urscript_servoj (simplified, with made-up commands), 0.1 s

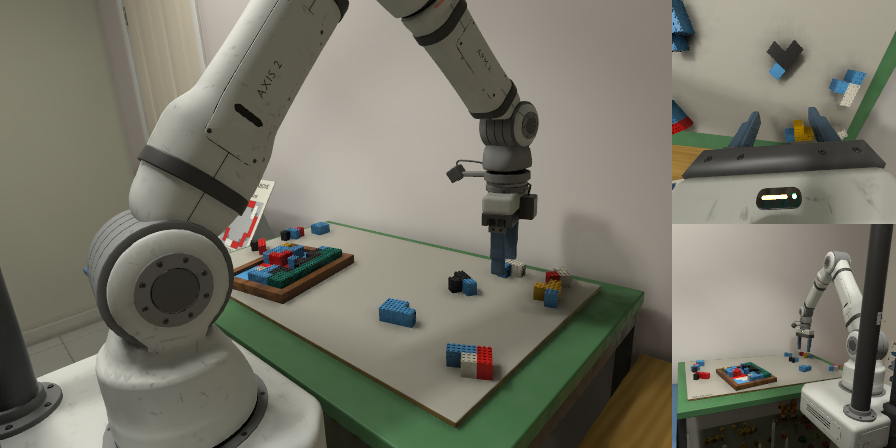R joints 8 33 102 0 46 69, 593 -75 81, -1 0 -100, 97 23 -1, 69. Torso joints 553. Base. Camera -61 -403 363, 63 73 -27, 74 -67 -8
servoj([0.1409, 0.5728, 1.7745, 0.0011, 0.8002, 1.2005])
rq_move(95)
set_torso([0.553])
set_base([0.000, 0.000, 0.0000])

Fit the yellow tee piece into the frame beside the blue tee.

servoj([0.2121, 0.6452, 1.6538, 0.0050, 0.8394, 1.1177])
